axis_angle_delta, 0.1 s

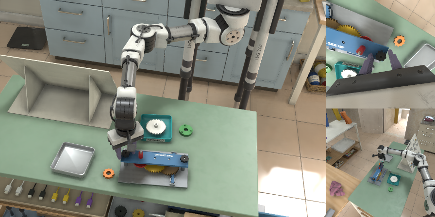R 792 -267 941, 0 0 -100, 66 -75 0, 42. Base. Camera 1568 -28 2008, -69 -11 -72, -21 98 6

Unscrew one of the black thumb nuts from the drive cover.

position: 0.0 0.0 0.0; rotation: 0.03 -0.02 -1.00 3.3; gripper: 0.2
